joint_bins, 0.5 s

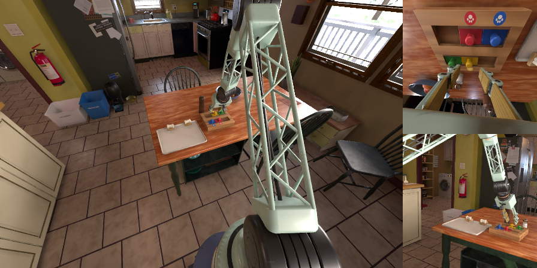R joints 20 53 102 -31 -12 22, 953 -304 98, 56 -10 -82, 17 98 0, 63. Torso joints 157. Camera 56 180 838, 65 -26 -71, -37 -93 0

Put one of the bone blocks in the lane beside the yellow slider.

109 122 155 183 91 77 91 128
